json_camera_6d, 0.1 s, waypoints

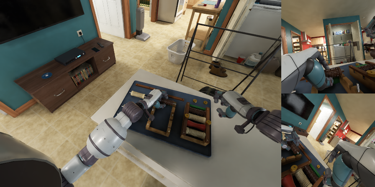R 389 64 618, -4 31 95, -8 -95 31, 11, tips 24 36 134, 26 81 135, 8 55 93. L 152 48 770, 65 28 71, -30 95 -11, 16, tips 21 -34 153, 23 -84 154, 8 -56 79. Camera 1472, 0 -65 -76
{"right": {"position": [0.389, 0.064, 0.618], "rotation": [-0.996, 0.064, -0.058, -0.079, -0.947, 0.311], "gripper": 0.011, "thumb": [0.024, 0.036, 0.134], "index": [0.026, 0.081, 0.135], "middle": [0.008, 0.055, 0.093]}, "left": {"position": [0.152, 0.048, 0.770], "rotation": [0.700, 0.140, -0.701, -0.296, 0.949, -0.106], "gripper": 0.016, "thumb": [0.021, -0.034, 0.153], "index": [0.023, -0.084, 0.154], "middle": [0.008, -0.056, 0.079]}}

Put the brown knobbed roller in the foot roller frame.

{"right": {"position": [0.389, 0.064, 0.618], "rotation": [-0.996, 0.061, -0.057, -0.076, -0.949, 0.306], "gripper": 0.010, "thumb": [0.024, 0.036, 0.133], "index": [0.025, 0.081, 0.135], "middle": [0.008, 0.055, 0.093]}, "left": {"position": [0.153, 0.068, 0.788], "rotation": [0.700, 0.139, -0.701, -0.296, 0.949, -0.107], "gripper": 0.001, "thumb": [0.023, -0.045, 0.151], "index": [0.024, -0.072, 0.151], "middle": [0.008, -0.056, 0.079]}}
